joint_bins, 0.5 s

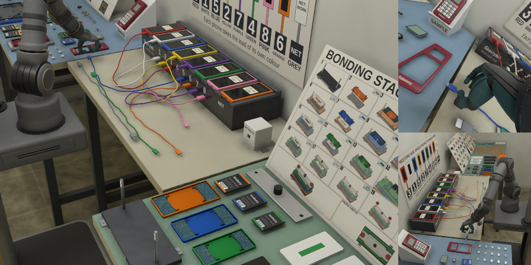R joints -46 17 17 114 -56 39 113, 335 364 27, -3 21 -98, 99 -9 -5, 10, tips 14 23 90, 14 56 91, 5 36 62. Torso joints 474. Base. Camera -144 -1402 802, 41 74 -54, 88 -47 2

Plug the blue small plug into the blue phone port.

122 141 120 134 105 117 152 0 129 138 124 130 118 124 128 128 126 128 128 128 128
